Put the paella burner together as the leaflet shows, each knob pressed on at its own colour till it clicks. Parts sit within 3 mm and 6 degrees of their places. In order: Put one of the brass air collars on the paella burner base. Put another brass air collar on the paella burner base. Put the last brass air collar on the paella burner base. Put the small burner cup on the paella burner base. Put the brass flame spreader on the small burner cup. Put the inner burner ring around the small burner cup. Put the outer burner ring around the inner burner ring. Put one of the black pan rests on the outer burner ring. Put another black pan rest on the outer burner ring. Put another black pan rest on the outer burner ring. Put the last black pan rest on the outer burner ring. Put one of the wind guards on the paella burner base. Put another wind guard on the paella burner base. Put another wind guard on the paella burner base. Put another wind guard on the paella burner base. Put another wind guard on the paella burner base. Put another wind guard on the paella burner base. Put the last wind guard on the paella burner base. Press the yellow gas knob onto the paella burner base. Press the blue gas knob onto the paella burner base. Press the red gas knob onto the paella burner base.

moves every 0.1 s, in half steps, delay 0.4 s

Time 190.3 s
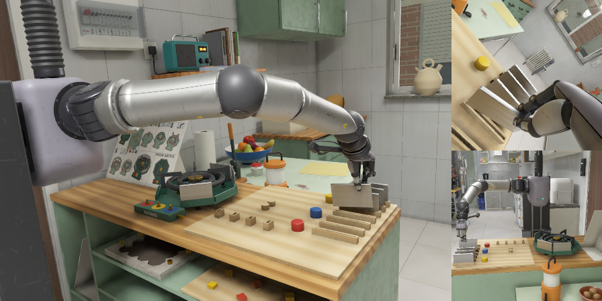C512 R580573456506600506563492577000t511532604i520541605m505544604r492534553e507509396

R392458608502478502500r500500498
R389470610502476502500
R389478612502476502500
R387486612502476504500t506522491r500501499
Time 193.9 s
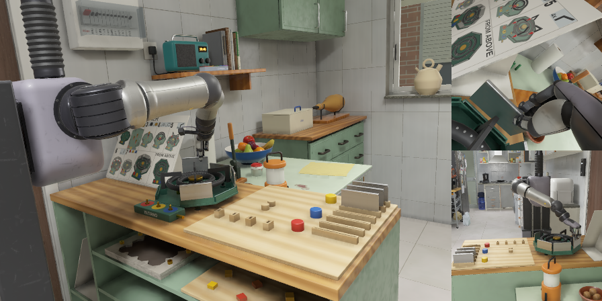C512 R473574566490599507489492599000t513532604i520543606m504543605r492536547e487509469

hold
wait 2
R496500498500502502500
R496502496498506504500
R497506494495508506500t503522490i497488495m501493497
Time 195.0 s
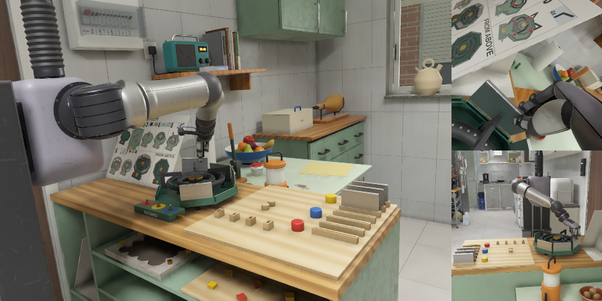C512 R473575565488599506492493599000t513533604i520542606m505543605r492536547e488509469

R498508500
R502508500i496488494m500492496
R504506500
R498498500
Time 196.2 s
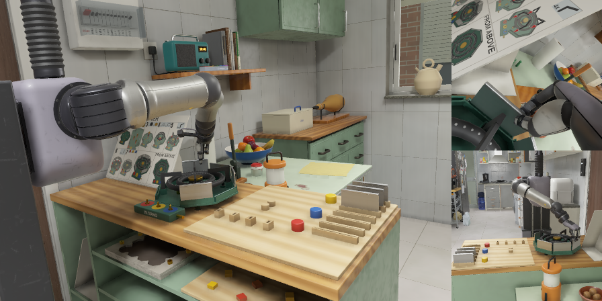C512 R473577565488599505494494600000t511533604i515543605m505544605r492536547e487509469

R498486500
hold
hold
hold
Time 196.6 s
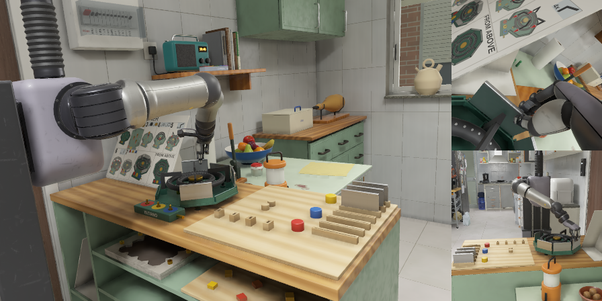C512 R473576565488599505494494600000t513534604i519544606m505544606r492536547e487509469

hold
R498500496501498506500
R499502494501498512500
R501504494501498512500
R500502496501498508500
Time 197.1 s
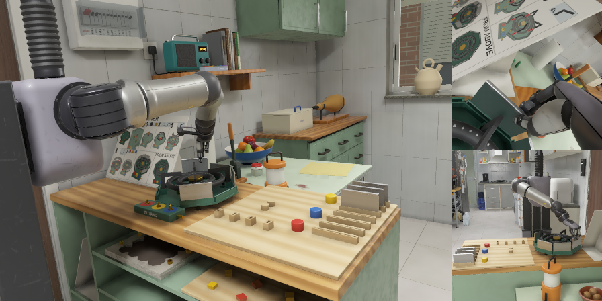C512 R473575565488599505494494600000t513534604i518544606m505544606r492536547e487508469

R500504498
R498502500
R498504500
R498506498t502520491
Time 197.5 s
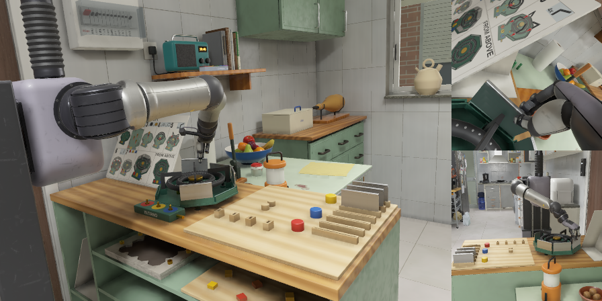C512 R473576564482598506493493600000t513534604i518544606m505544606r492536547e489511468

R500506498
R502506498
R500504500500500496500
R496504500501500492500
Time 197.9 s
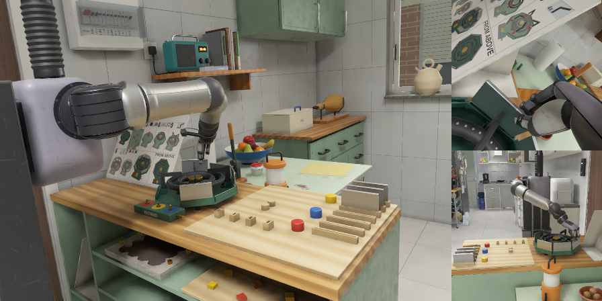C512 R473576564481598506493493599000t513534604i518544606m505544606r492536547e489512468

R494504499501500490500
R492506499501500492500
R494508497501500492500
R494510497
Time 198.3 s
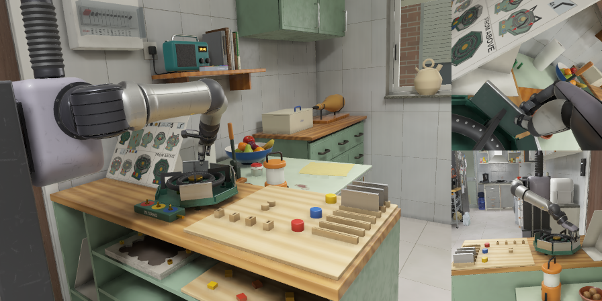C512 R473578564482598506493493599000t512534604i518544606m505544606r492536547e489513468

R496510500
R496510500
R498508500
hold
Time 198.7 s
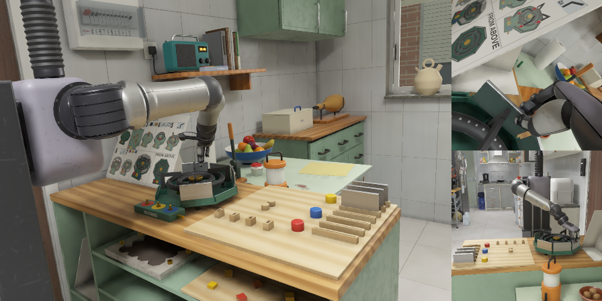C512 R473579564487599506492493599000t512534604i518544606m505544606r492536547e488511469

hold
R498502498t502516493i499489496
R498500500t501507498i500496499m500497499
Rt500499500i500501500m500501500
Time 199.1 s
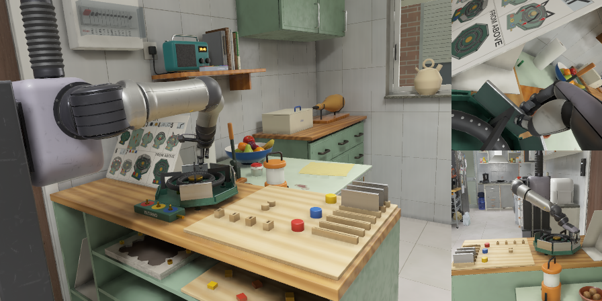C512 R472581564488599507492492599000t512534604i518544606m505544606r492536547e487512469

R498498500t500498500i500503500m500502500
R498494498t500498500i500503500m500503500
R500486498t500497500i499507501m500505500
R505470494t501493500i500512499m500509500r500499503
R511458485500504498500t501492500i501514499m500507500r500498505
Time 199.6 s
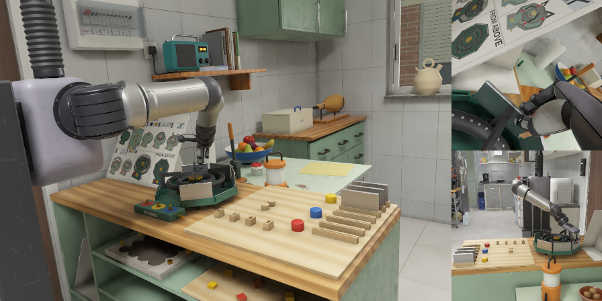C512 R472580564488599507492492599000t512532604i518545606m505545606r492536547e487511469

R538452461500508498500t501495500i502508498r500498505
R566454438500514498500t500499500i502502499r500499505e546444436
R592460414500520498500
R606468401500522498500i501498500r500500503
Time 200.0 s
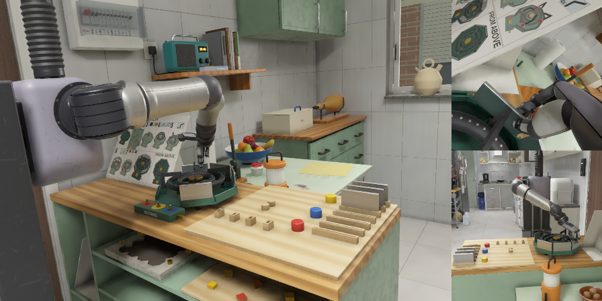C512 R473579564488599506492493599009t512528604i517549607m505550606r492535548e488510469

R612476396500524496500t500501500
R612484396500524496500e541462403
R614488394498524496500
R614492394498524496500
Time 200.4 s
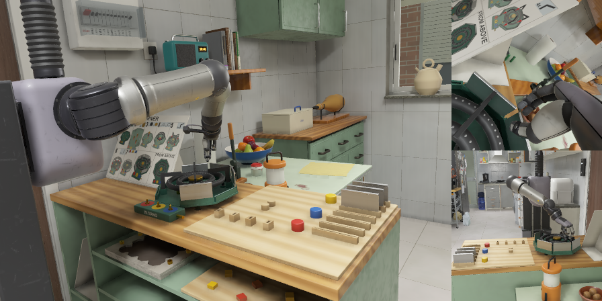C512 R482571555490599508499492600019t513523604i519555605m505554606r492533554e494501460

R614494394498524496500
R614496396498524496500e525504404
R614498396498524498500
R614498394498524498500
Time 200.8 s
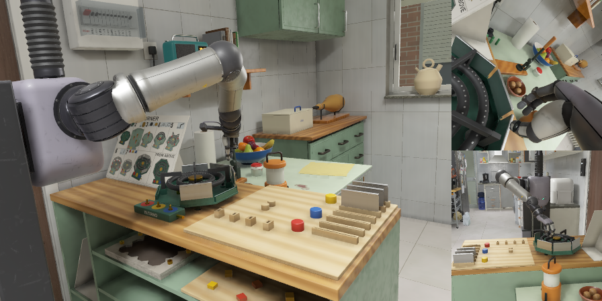C512 R502568538493599509513492599018t513524604i520554605m505554606r492533556e502493444

R616498394498524496500
R614498394498524496500
R614500396498524496500
R614500396498524496500
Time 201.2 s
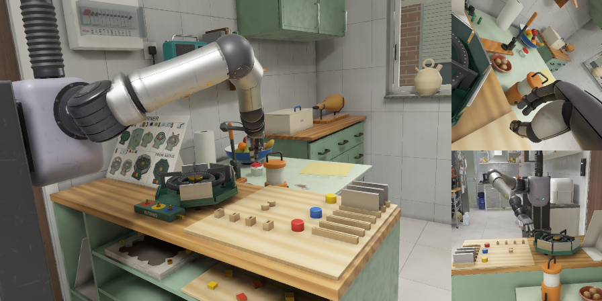C512 R522568520496599510527492596017t513524604i520554605m505554606r492533556e506493428

R616502396498524496500e502536440
R616506394498524496500
R616510394498524496500
R614514396498524496500
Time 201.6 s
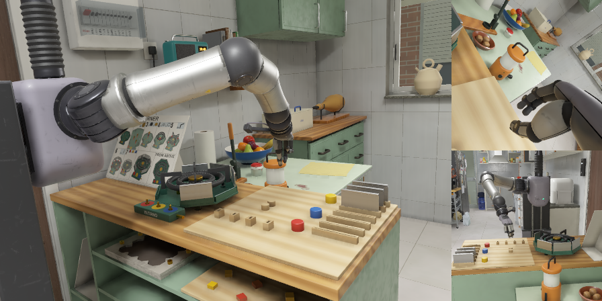C512 R543568503499600510540491591017t513524604i520554605m505554606r492533556e508496414

R610522400496524496500
R603526405496522496500
R581532425498518498500
R557532447498512498500
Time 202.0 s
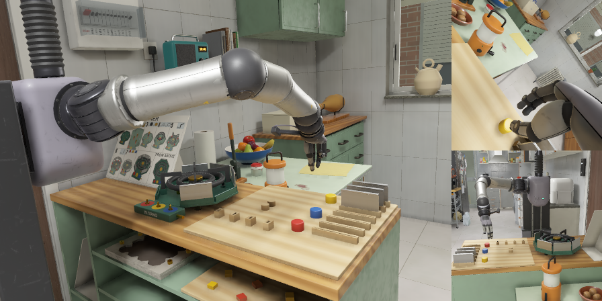C512 R563569485503600509552491585017t513524604i520554605m505554606r492533556e508502405

R529524473
hold
R502502498500502498500
R498498500
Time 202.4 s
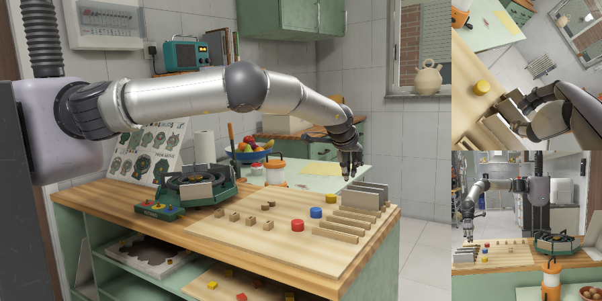C512 R581573469505600507562491578017t513524604i520554605m505554606r492533556e509508405

hold
hold
R496504502
R496512504
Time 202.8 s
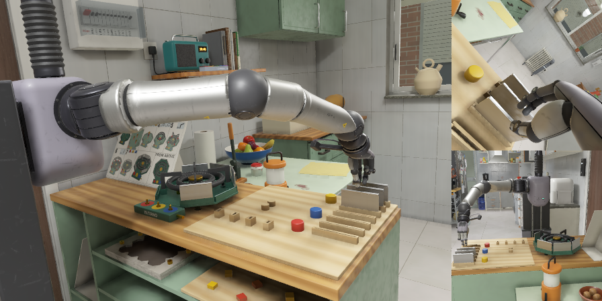C512 R585576466506600507564491576017t513524604i520554605m505554606r492533556e509511406

R495524506
R496532504
R496532502
R498526500
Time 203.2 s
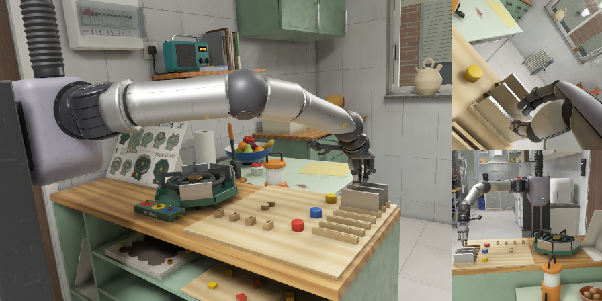C512 R585577466506600507565491576017t513524604i520554605m505554606r492533556e509511406

R498514500500500500500
hold
hold
hold
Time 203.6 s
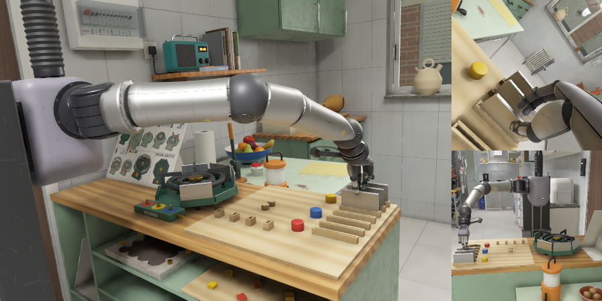C512 R585582466506600507564491576017t513524604i520554605m505554606r492533556e510513408

hold
hold
R496498502
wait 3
Rt500504500i500496500m500495500
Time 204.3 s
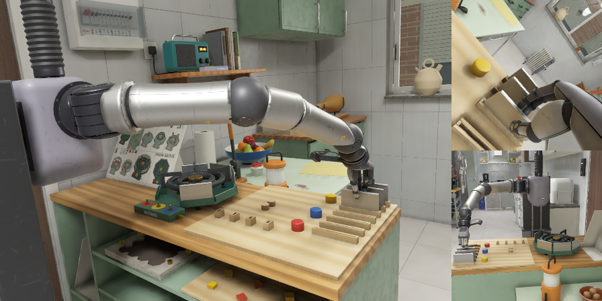C512 R585584466506600507564491576017t513524604i520554605m505554606r492533556e510514409

Rt500505500m500494500
Rt500505500i500495500m500494500
Rt500505500i500495500m500494499
Rt500505500i500495500m500494499
Rt500505500i500495500m500494500
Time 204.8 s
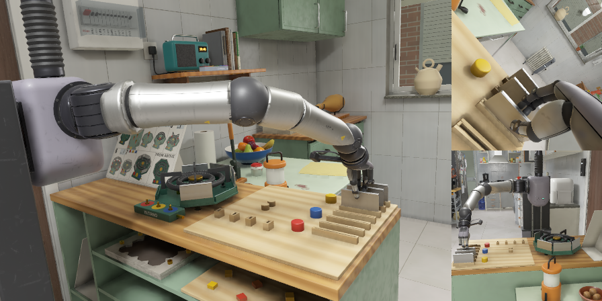C512 R584584467506600507564491576014t513526605i520553605m505552606r492533556e510514409

Rt500500499i500495500m499500500
Rt500504498i499498499m499498498
Rt501512496i499496498m499495497r500501498
Rt502519492i498494496m500491495r500500497
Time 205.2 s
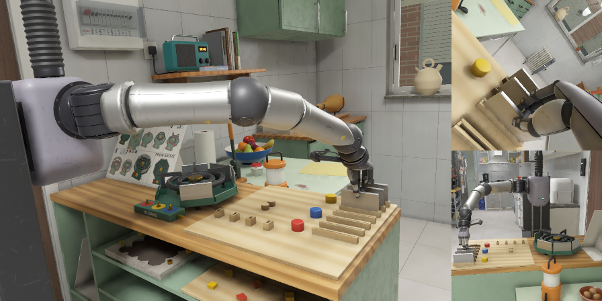C512 R584584467506600507564491576003t513531605i520547605m506546606r492533556e510514409

R498494502t503520492i498492496m500491495
R498478502m499490495r500500498
R496456502t502517493r500500498
R481426510500494500500r500500498e494466473
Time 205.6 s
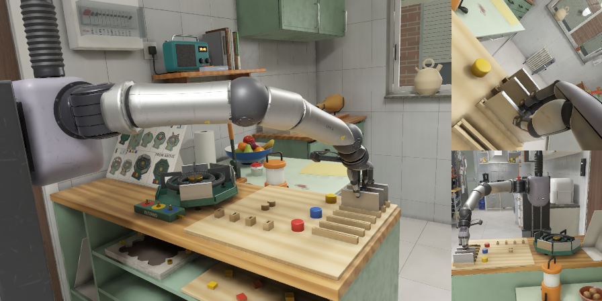C512 R584584467506600507564491576000t512533604i520545605m505545605r492534555e510514409

R462402521500488500500r500500498e491454463
R434398538500480502500e488456457
R409406554502472502500r500500498
R389424566502466502500
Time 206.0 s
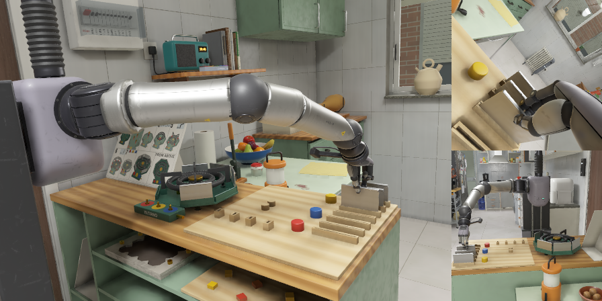C512 R584580467506600507564491576000t513534604i519545605m504544605r492534552e510513408

R381438573502462502500
R374454577500460502500t502517493r500501498
R372464579500460502500
R368474580502458502500
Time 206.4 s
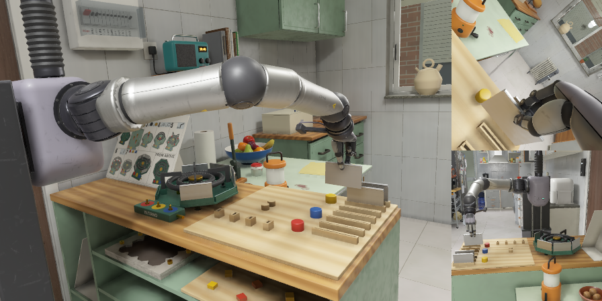C512 R573564473504600508555491583000t513534604i519545605m504544605r492534550e508505401

R368482580502458502500
R368488580502458502500t501517493r500501499
R368494582502458504500e506490539
R368496582500458504500e508492547
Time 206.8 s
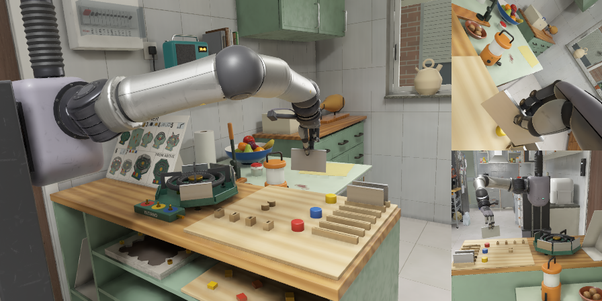C512 R553557486502600509535491593000t512534604i519545605m504544605r492535547e506501398

R368498580500458504500
R368498580500458502500
R368498580502458502500
R368498580502458502500
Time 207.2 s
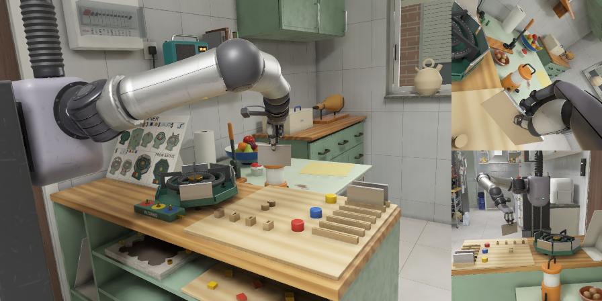C512 R531555500498600509511491599000t512534604i519545605m504544605r492536547e507498403

R368498580500458504500
R368498580500458504500e493502594
R368498580500458502500e489508597
R368500580502458502500
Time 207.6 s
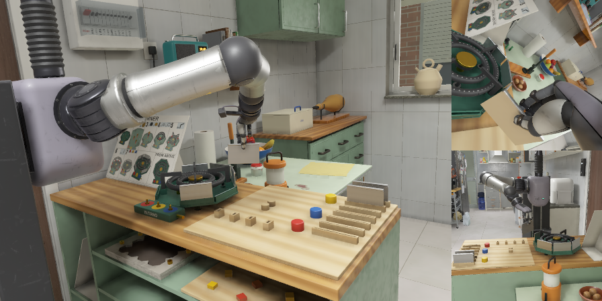C512 R509555513495600508487491599000t512534604i519545605m504544605r492536546e508496414

R368500580502460502500
R368502580500460502500
R368506580500460502500
R370520580500460502500
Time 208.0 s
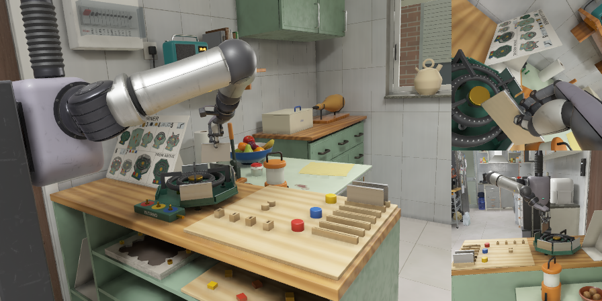C512 R487555526492599506463491592000t512534604i519545605m504544605r492536546e507495429

R374538577500460502500e442556609
R389560566500466502500
R409574554500472502500
R439576534500482502500
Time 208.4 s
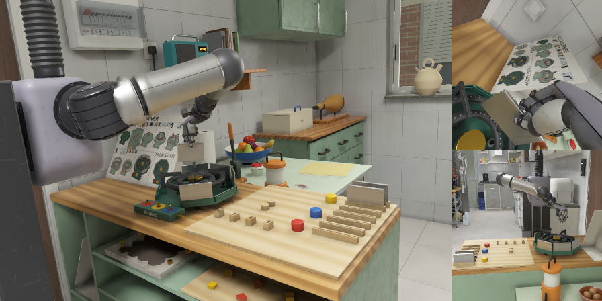C512 R465556540489599503442491581000t512534604i519545605m504544605r492536546e501497448

R466564517
R486542505502496500500
hold
R498506500t500517493m501490494
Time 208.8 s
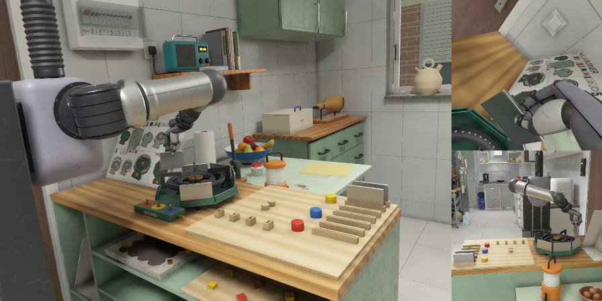C512 R447566551488599500427491568000t512534604i519545605m504544605r492536546e491507465

hold
hold
Rm497492496
hold
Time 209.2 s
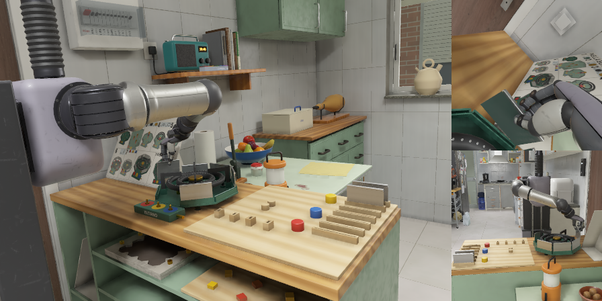C512 R444573552487599500426490566000t512534604i519545605m504544605r492536546e487513469

hold
R500498498t501517493m498491494
hold
hold
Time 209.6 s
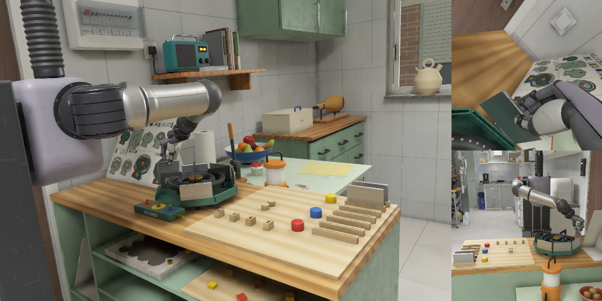C512 R444573552487599500426490566000t512534604i519544604m507544605r492536546e487514469

R498498498
hold
hold
hold
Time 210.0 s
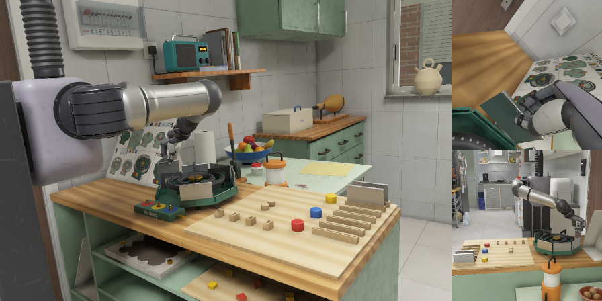C512 R445573552487599500426490566000t512534604i519544604m506544605r492536546e487514469

R498500498498498498500
R500504496496494496500
R500506496497494494500
R498506496
R498506498498498498500
R498504498
R498506498
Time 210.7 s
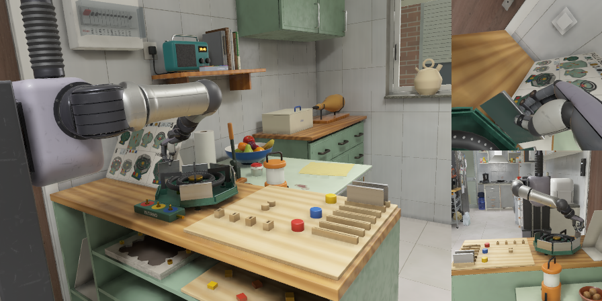C512 R445573552488599499425491565000t512534604i519544604m506544605r492536546e487514470

R498506500
R500506500
R502504502
R502504502502500498500
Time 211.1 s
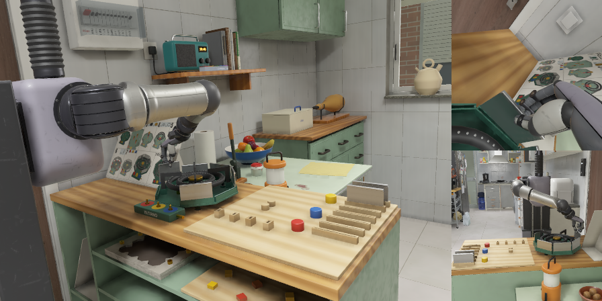C512 R445575551490599498423493564000t512534604i519544604m506544605r492536546e486514470

R498504500506500497500t503517493i499493497m499490494
R494506495509500495500
R495508493507500493500
R495510493507500495500
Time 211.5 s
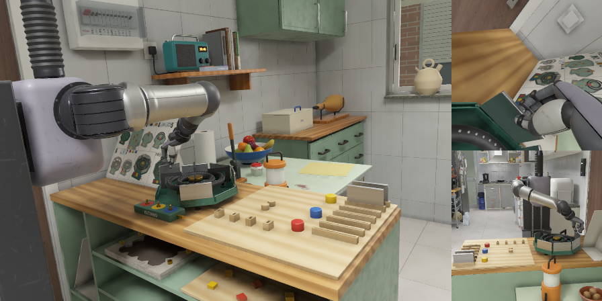C512 R445576552490599498423494564000t512534604i519544604m506545605r492536546e486515470

R496512498505500494500
R494514495
R496496498500500500500
hold
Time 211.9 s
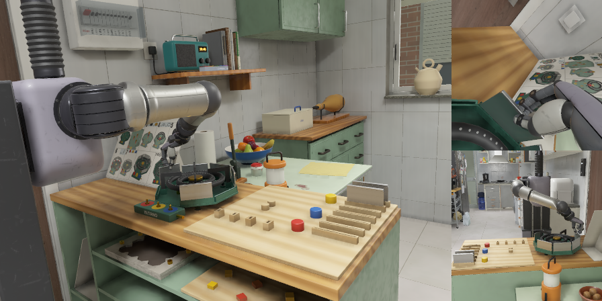C512 R445577551492600501423493564000t513534604i520544604m508544604r492536546e487514470

hold
hold
hold
hold
